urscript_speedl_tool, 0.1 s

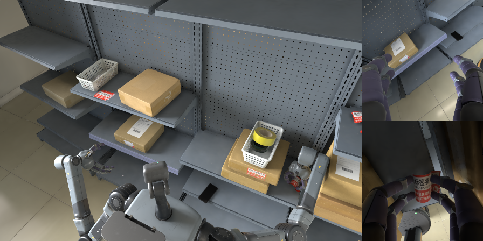R 609 1356 868, 3 100 4, 67 1 -74, 36, tips 22 -29 175, 22 27 175, -22 28 175, -22 -27 175. L -526 1241 1002, 54 61 58, 45 37 -81, 145, tips 22 83 176, 22 -82 176, -22 -82 176, -22 82 176. Camera 1423, -3 69 73, 100 5 0

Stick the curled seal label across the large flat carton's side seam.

speedl(in_tool([-0.015, 0.012, -0.209, 0.03, 0.67, -0.16]), a=5) # right
rq_move(219) # right
set_thumb([0.000, 0.000, 0.000]) # right
set_index([0.000, 0.000, 0.000]) # right
set_middle([0.000, 0.000, 0.000]) # right
set_ring([0.000, 0.000, 0.000]) # right
speedl(in_tool([0.120, -0.073, 0.001, 0.11, -0.03, -0.19]), a=5) # left
rq_move(40) # left
set_thumb([0.000, -0.018, 0.002]) # left
set_index([0.000, 0.037, 0.002]) # left
set_middle([0.000, 0.037, 0.002]) # left
set_ring([0.000, -0.034, 0.002]) # left
